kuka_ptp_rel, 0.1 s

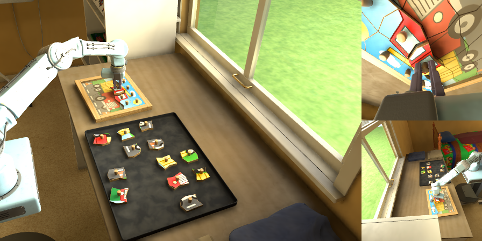R joints -49 71 -32 44 8 84 114, 610 442 815, 0 0 -100, -93 37 0, 13. Torso joints 469. Base. Camera 254 -912 1689, 37 70 -61, 91 -41 7

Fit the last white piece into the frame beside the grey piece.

PTP_REL {A1 0.04, A2 0.24, A3 0.05, A4 -0.11, A5 0.10, A6 -0.18, A7 0.09}
GRIP(9.1)
